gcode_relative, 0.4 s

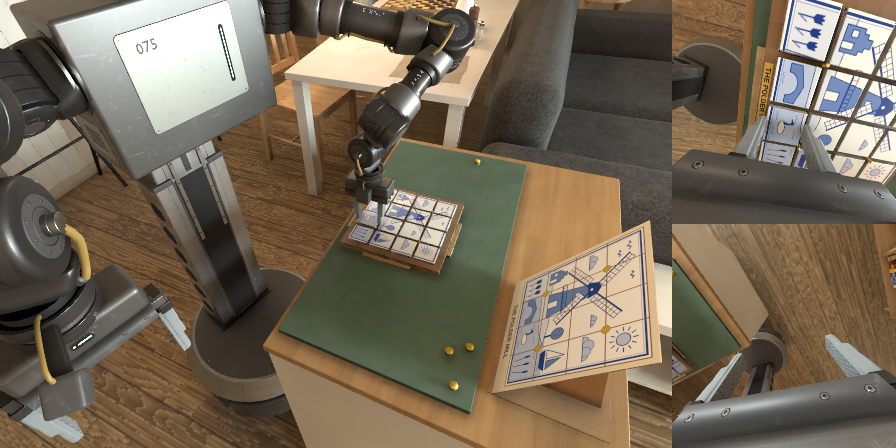R 498 -359 353, 0 0 -100, 0 -100 0, 110. L 343 239 49, 0 0 -100, 97 26 0, 49. Base. Camera 788 -327 724, -51 51 -70, 75 66 -7

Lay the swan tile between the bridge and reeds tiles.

T2 G91 G1 X0.0 Y-0.1 Z-0.5 A0.0 B0.1 C0.2 S64.1
